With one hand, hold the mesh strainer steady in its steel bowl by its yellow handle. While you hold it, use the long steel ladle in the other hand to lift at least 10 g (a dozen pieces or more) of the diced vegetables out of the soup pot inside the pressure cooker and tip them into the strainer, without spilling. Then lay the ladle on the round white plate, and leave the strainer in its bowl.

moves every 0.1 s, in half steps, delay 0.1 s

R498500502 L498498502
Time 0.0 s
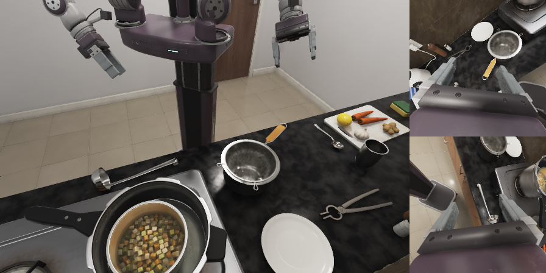C544 R434582407556579476516461410094e411475452 L573573410504567426413539531094e541472452

R498508500496492504500 L500502500500502502500
R496520500491480515500 L504508498500504504500
R492534503488464525500 L512518495503508508500
R489546511488448531500 L517528493503512510496
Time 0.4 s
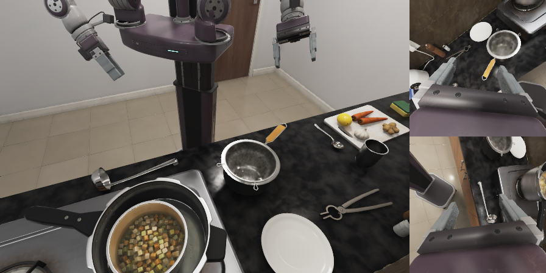C544 R433585407552582478529459414094e412476451 L574575409501568426413537533094e542473452

R483552517489440535500 L519540490503514512500
R478552522491436537500 L519550490505516516493
R472546522493434537500 L517556491507516515500
R465542519495432535495 L513562491507516513492
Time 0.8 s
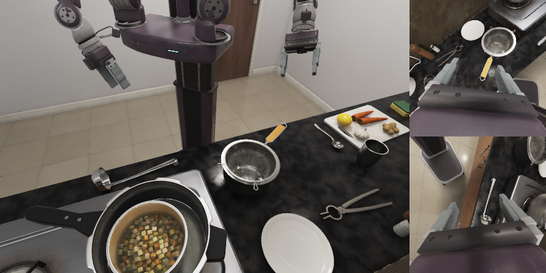C544 R430596410536593492573466440094e414480445 L578584407485569430414526544083e555480450

R461540513495432535500 L509564489505516514500
R458536505495432535494 L503564490505514512492
R460530495493432533500 L499566490507512510500
R463528485492430531492 L495566490507512510493
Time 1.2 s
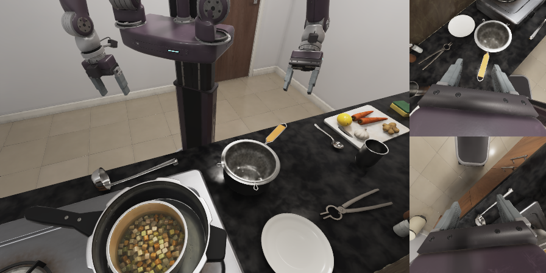C544 R422604412514599501598487487083e417483440 L580599404470570435418515555067e569493446

R482528469488430523500 L493566490507510510500
R508530453481430516491 L489566491507510508500
R528532444479428510500 L485566491505510508500
R538534443477428508489 L483564489505508508500
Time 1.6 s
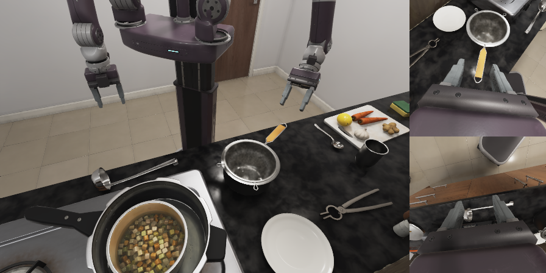C544 R421611404500600493592503539066e421488434 L579613402459570442422507563060e577506441

R540534447479430508500 L481558489504506504500
R540532451479434508500 L481548491502504502500
R542530453479436510488 L483536493502504502500
R545532456479438512500 L486526495
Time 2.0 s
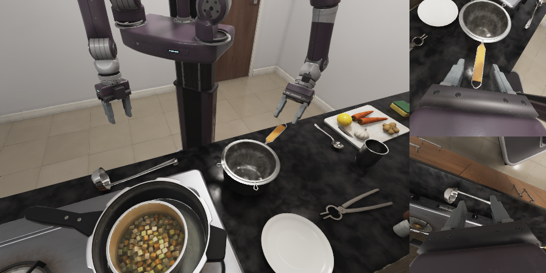C544 R430618392501597478560517578043e427496429 L575626400453570446425502566060e581518437

R547536460479438514491 L488520497
R551542460477436514500 L492514497
R557550459475432516500 L494510496500500500500
R559562461473432518500
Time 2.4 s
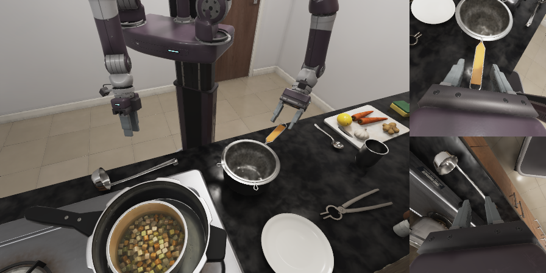C544 R441627383505593464515535593034e434506424 L573630398453570446426501567060e582522435

R560572467473436516500
R549574482481450512500 L498498502
R536568493487466507500
R518550501492482503500
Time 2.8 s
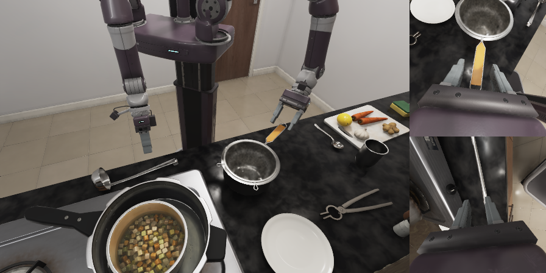C544 R453643377512588454472548583034e441523419 L573631398453570447426501567060e582523434

R506532504
R500514502
R498504502e469548623
hold
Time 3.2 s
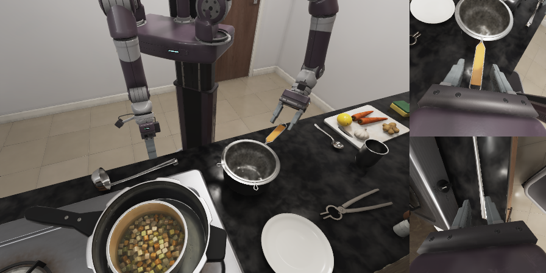C544 R455649376514587452467549581034e443531418 L573631398453570447426501567060e582523434

hold
hold
R497500510500500500500
R498504502e480554582
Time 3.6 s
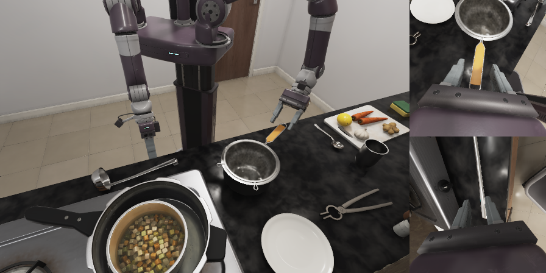C544 R455648377514586452467550580034e439536434 L573630399453570446426501567060e582523434

Re480552582
Re480550582
Re480550582 L496496502
Re480550582
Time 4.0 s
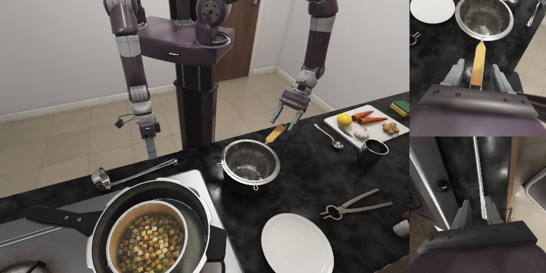C544 R455649376514587452467550580034e439537434 L573631398453570447426501567060e582523434

Re480550582
Re480550582 L498498500
Re480550582
Re480550582
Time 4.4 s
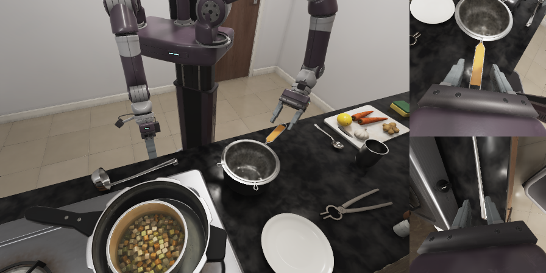C544 R455649377514587452467550580034e439537434 L573630398453570447426501567060e582523434

Re480550582
Re480550582
Re480550582
hold
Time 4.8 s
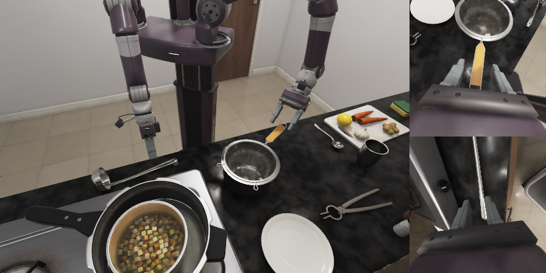C544 R455649377514587452467550580034e439537434 L573630398453570447426501567060e581523434

hold
R500506498
R504516496
R507530491
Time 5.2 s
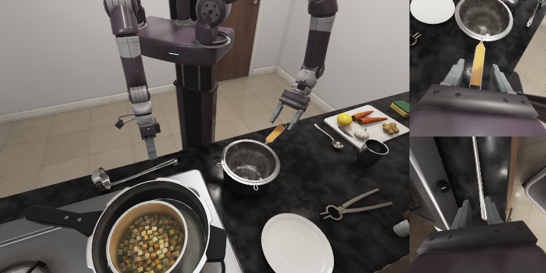C544 R455650376514587452467550580034e439537434 L573630398453570447426501567060e581523434

R509538487500498498500
R509536485
R505530486
R503522490
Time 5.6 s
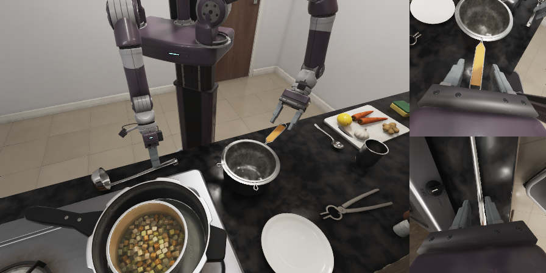C544 R457658373515587452467550580034e440545431 L573630398453570447426501567060e581523434

R502512496
R500504498
hold
hold
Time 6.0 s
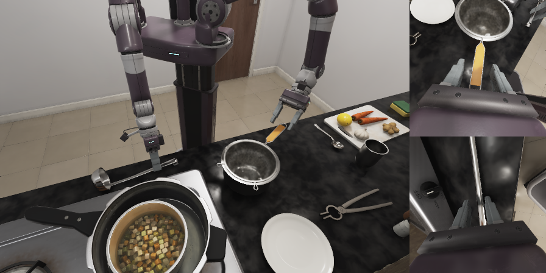C544 R458661372515587452467550580034e441549431 L573630398453570447426501567060e581523434

hold
hold
hold
R496496502
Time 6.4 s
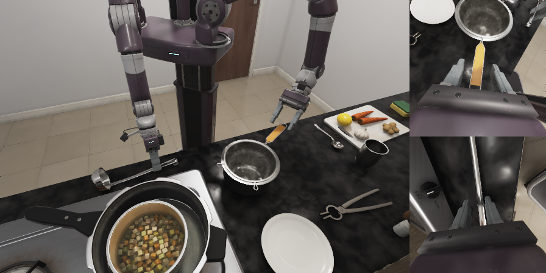C544 R458661372515587452467550580034e441549430 L573630398453570447426501567060e581523434

hold
hold
hold
R498500502
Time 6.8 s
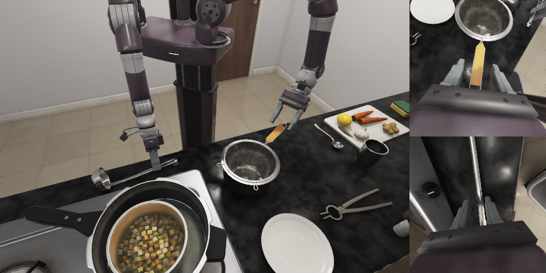C544 R457660372515586452467550580034e440549431 L573630398453570447426501567060e581523434

R498504502
R498508500
R500508500
R498508502
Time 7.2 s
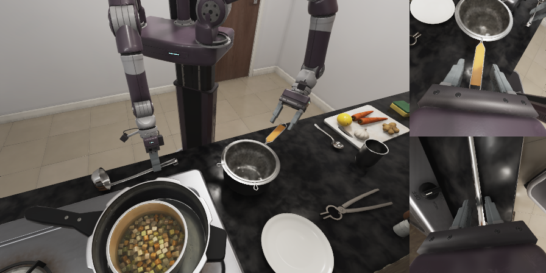C544 R457662372515587452467550580034e440550430 L573630398453570447426501567060e581523434

R498498502
hold
hold
hold
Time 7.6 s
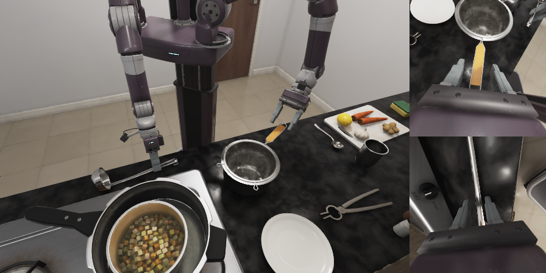C544 R457662372515587452467550580034e440550430 L573630398453570447426501567060e582523434

R498500500
hold
R498500500500500500489
R500502500
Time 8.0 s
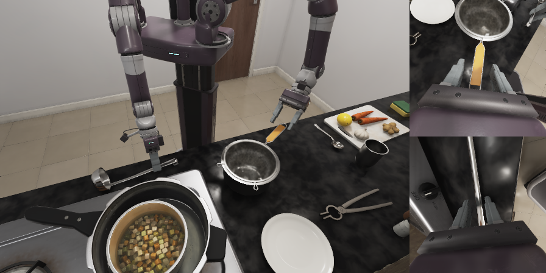C544 R457662372515587452467550580034e440550430 L573630398453570447426501567060e581523434

R500504498500500500487
R500504498
R498504500
hold
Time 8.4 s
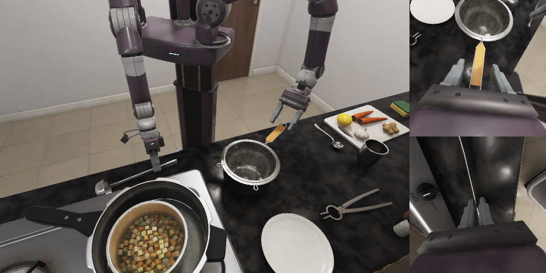C544 R458663372515587452467550580012e441551430 L573630398453570447426501567060e581523434

R498500500498500500488
hold
R500498502500500500500
R498492502
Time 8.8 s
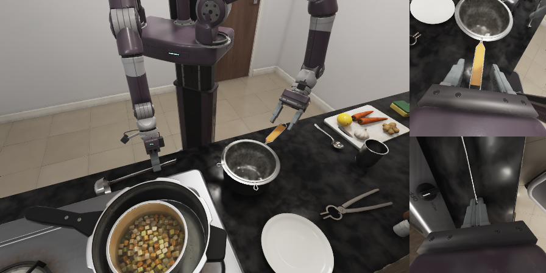C544 R458663372515586452467550580003e441552430 L573630398453570447426501567060e581523434

R498482500
R496466502
R494452506
R495444508
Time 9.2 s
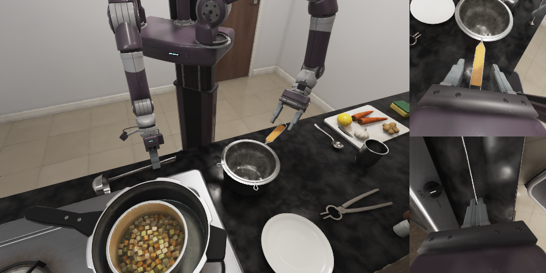C544 R457658372515586452467550580003e441548431 L573630398453570447426501567060e581523434

R495444508
R495452508
R496462506
R496478502
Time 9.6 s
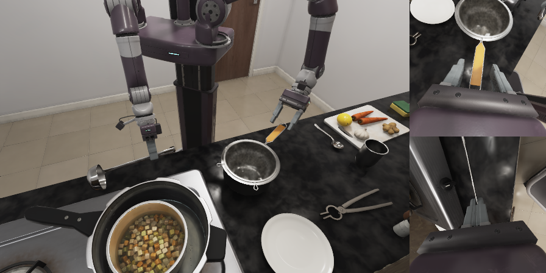C544 R457647374515586452467550580003e440537433 L573630398453570447426501567060e582523434

hold
hold
hold
R498496500
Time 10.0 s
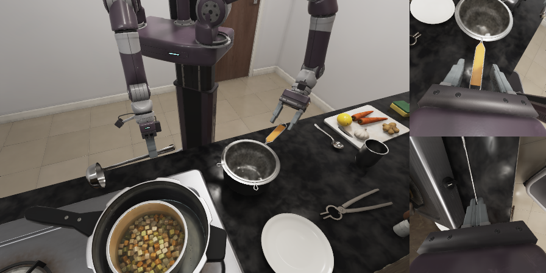C544 R457646374515587452467550580003e440535433 L573630398453570447426501567060e581523434

hold
R498496500498500502500 L498500502
Re500502504 L498508502e500512500
R496496500e498502504 L498518502e500524500
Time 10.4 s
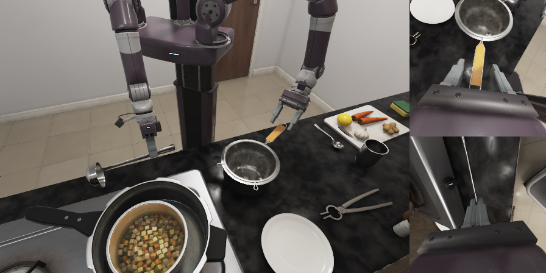C544 R457645374514586452467550580003e440535433 L573631398453570447426501567060e582523434

Re496504506 L498526502e500530500
Re496504506 L498528500e502532500
R498498500e498506504 L498528500e502532500
R498500500e498506504 L500524502e502526500
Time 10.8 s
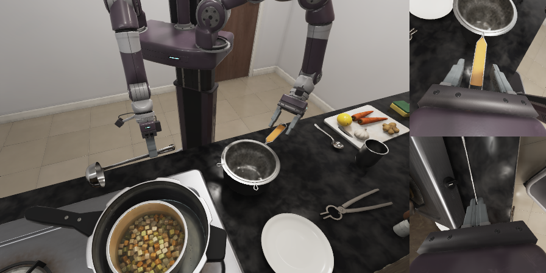C544 R457645374514586452467550580003e440535435 L572637398452570447426501567060e582529434

Re498506504 L500516502e502518500
Re498502502 Le500508500
Re498502502 Le498504500
hold
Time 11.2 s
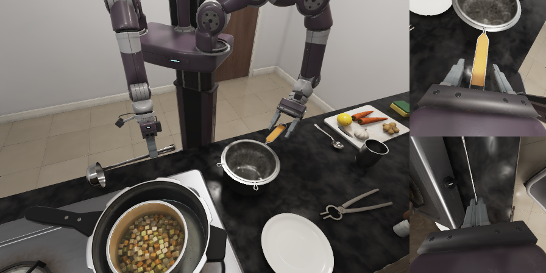C544 R457646374514586452467550580003e439536435 L573640398453570447426501567060e582533434

hold
R496498500e498502500 Le500502500
hold
hold
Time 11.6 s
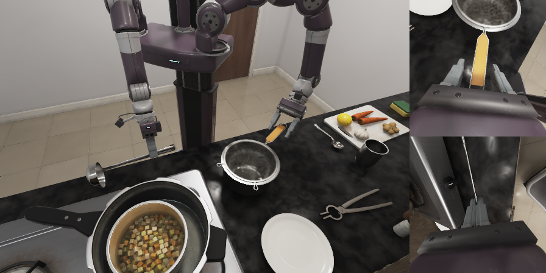C544 R457646374514586452467550580003e439536435 L573640398453570447426501567060e581533434

R496488500495500492500 L492498495500500500497
R498474500493498483500 L483500487500500500491
R500450500489496467500 L474500480502500498500
R500426500486498455500 L470500474502500498497
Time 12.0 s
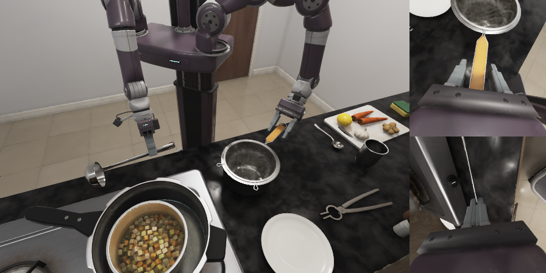C544 R457642374523583449471556578003e438533434 L570640396453570447426501567051e581533433

R502402504486498449500 L474500476
R506386506484498449500 L481500485
R510378505487500457500 L492498495
R514374505489502463500 L498498500
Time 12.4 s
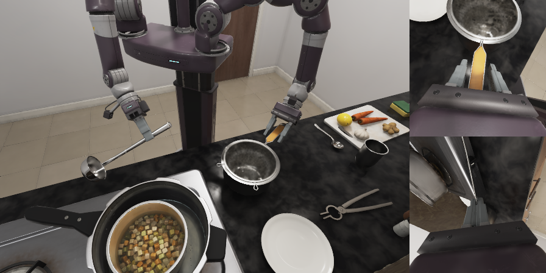C544 R458621375550564442493570571003e428522435 L566641392453571448426501567048e578532428

R518376505489502467500
R518376503489502467500 L498498502502500500460
R516376501489502467500 L498498500502500498460
R516376499489504463500 L498498500500500498460
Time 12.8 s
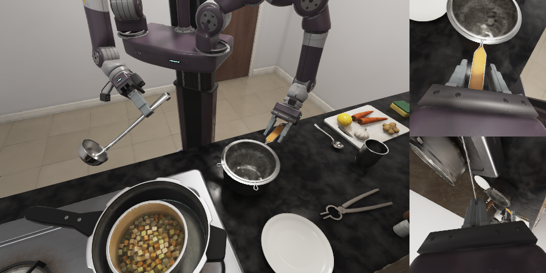C544 R461598376561549438511573567003e425508442 L566641392453571448426500567048e578532428

R515384493488506455500
R513394483488510447500
R504412472488514443500
R495428460489516441500 L498498500500500500490
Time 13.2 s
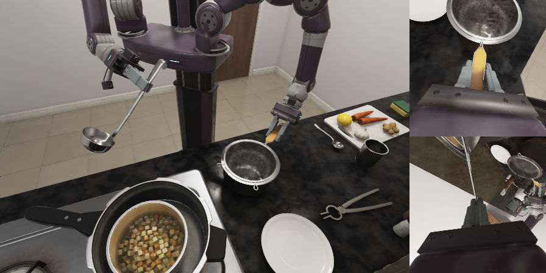C544 R465571374570518431542568561003e424501448 L566640392454572448426501567028e578531427

R488438451491518440500 L498498500500500500490
R484444445494520442500 L498498500500500500490
R479450441498522444500
R475454436500524446500
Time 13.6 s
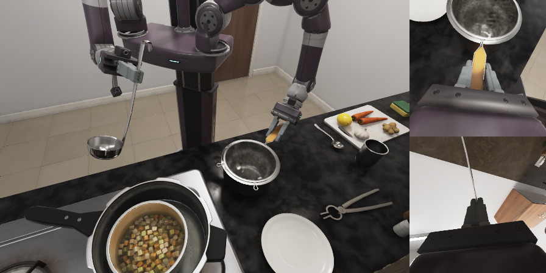C544 R463559363562486423573544551003e425506443 L566640391453572448426501567028e578531427

R471458432504526446500
R467462430506526447500
R464468429508524447500
R462474427510524449500
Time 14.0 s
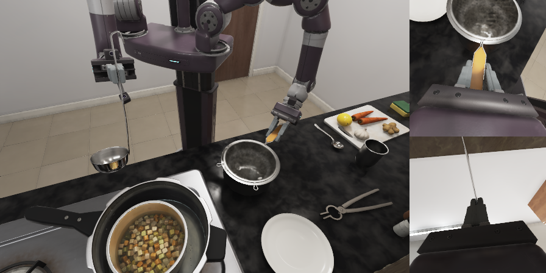C544 R457550348540469413592509539003e429511437 L566640391453572448426501567028e578531427

R462482425512524451500
R460486425514522451500
R460492425514520451500
R460498425516520451500
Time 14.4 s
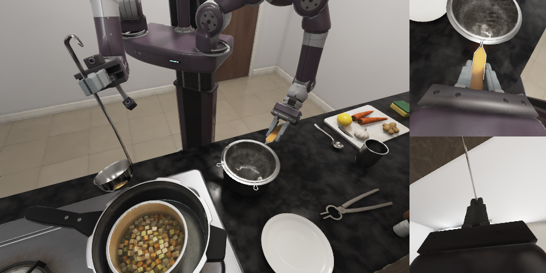C544 R450547331514468406593471524003e433515432 L566641391453572448426501567028e578531427

R460506427518518452500
R462512429518516452500
R465518433518514452500
R467524434518510452500
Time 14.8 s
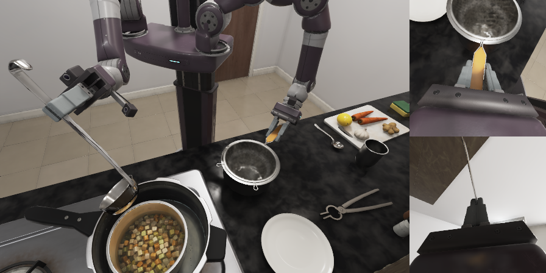C544 R442549314494478403578439509003e436520427 L566640391453572448426501567028e578531427

R471530438516508453500
R476536444514506453500
R484542453510504453500
R489548463506502453500
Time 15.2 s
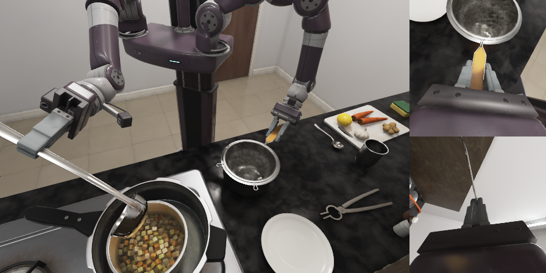C544 R436556300484493402553415497003e436529420 L566640391453572448426501567028e578531427

R496556478501500460500
R501562490496498468500
R504564498496498478500
R504560502497500486500
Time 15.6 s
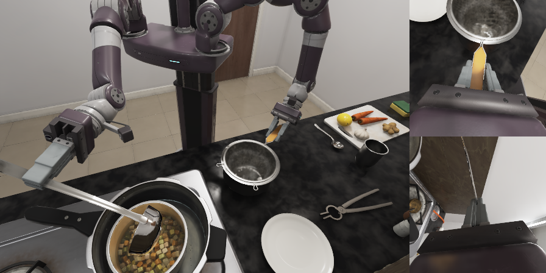C544 R436569295483498401528404497003e436542416 L566641391453572448426501567028e578531428

R504554506497500490500
R502552506497500490500
R502546504497500492500
R502540506497500492500
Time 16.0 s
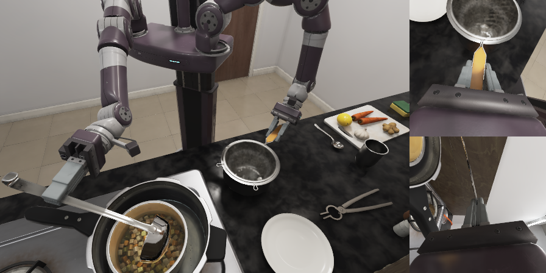C544 R437582295483498402521402499003e437553415 L566641391453572448426501567028e578531427

R502530506
R500520504498500496500
R498510504
hold
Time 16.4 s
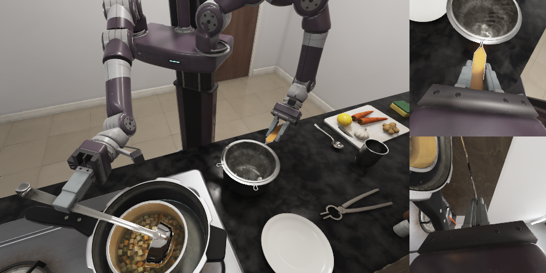C544 R437588295482497402518402500003e437561415 L566641391453572448426501567028e578531427

R498498504500500498500
R498496504
R498496504500500498500
hold
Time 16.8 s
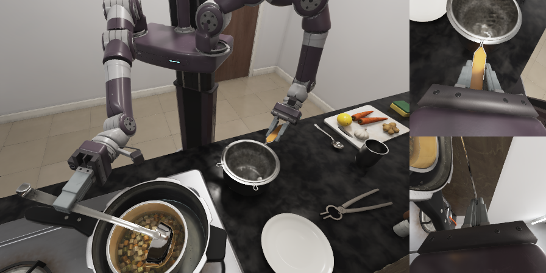C544 R437588295482497402518402500003e437562415 L565641391453572448426501567028e578531427

R498496504500500498500
hold
L500498504
L500498506
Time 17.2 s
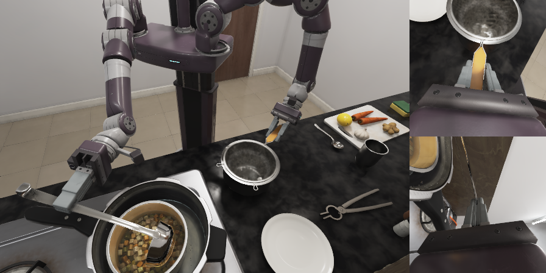C544 R437588295483498402517402499003e437561415 L566641391453572448426501567028e578531427

hold
hold
hold
hold
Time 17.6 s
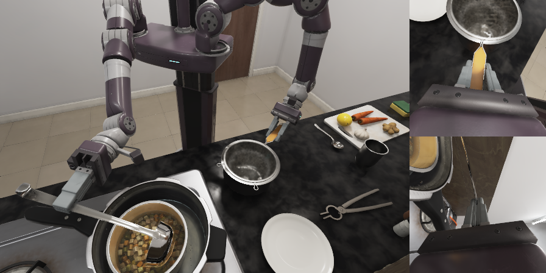C544 R437588295482497402517402499003e437561415 L566641392453572448426501567028e578531428

hold
R500498504
R500502506
R499504508
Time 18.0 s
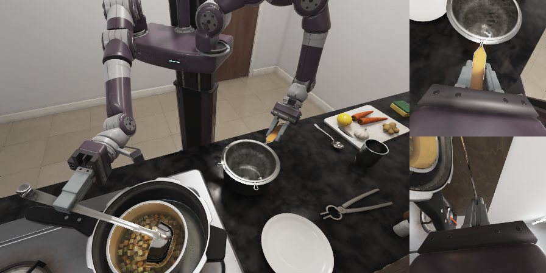C544 R438588295482497402517402499003e437562415 L566641392453572448426501567028e578531428

R499504508
R499502508
R499500508
R497500508
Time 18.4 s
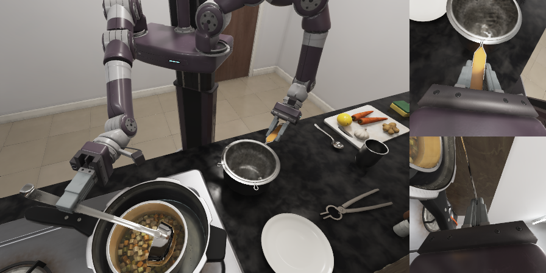C544 R438590296483497402517402499003e437562415 L566641392453572448426501567028e578531428

R497502508
R497500508500502500500
R499500508
R499500508
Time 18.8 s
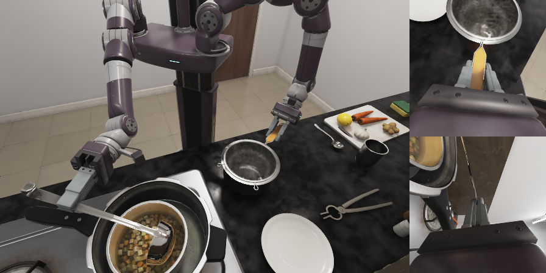C544 R437591297482497402517402499003e437561416 L566641392453572448426501567028e578531428

R496502506
R494500506
R494500506
R494500506
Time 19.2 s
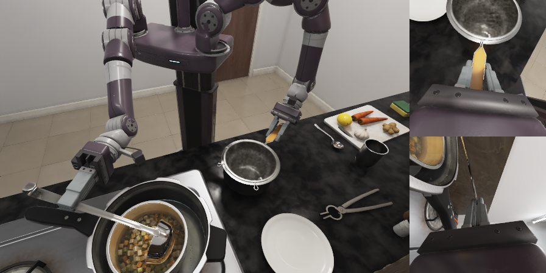C544 R437591298482498402517401499003e437561416 L566641392453572448426501567028e578531428

R492498505
R492498505
R492498507
R492498507
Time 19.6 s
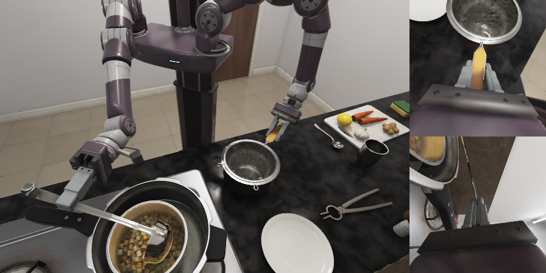C544 R435592298482498402517402499003e436561416 L566641392453572448426501567028e578531428

R492498505500500502500
R492496505
R492494507500500502500
R492494507500500504500
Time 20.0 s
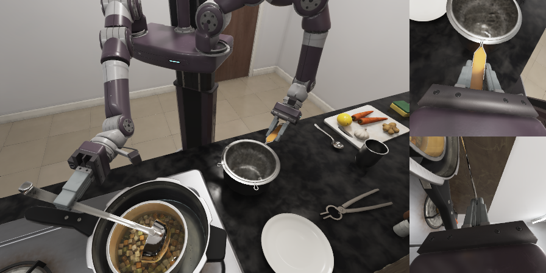C544 R434592298482498402519402499003e436560416 L566641392453572448426501567028e578531428

R490496505500500504500
R490494505500500504500
R492494505500500504500
R492494505500500506500
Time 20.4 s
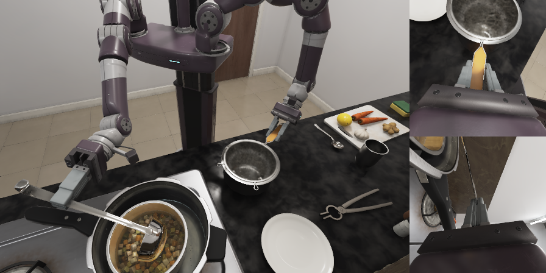C544 R433591299482498402521402499003e435559416 L566641392453572448426501567028e578531428

R494494504500500506500
R496492504503500508500
R496492504503502510500
R496490504503502510500
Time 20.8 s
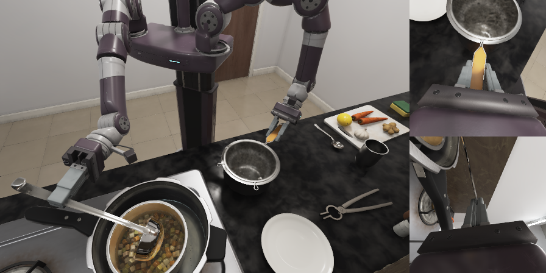C544 R432590299482498402526403497003e434557416 L566641392454572448426501567028e578531428

R500490504501500510500
R500488504503500512500
R502488502503500514500
R502488502503500514500
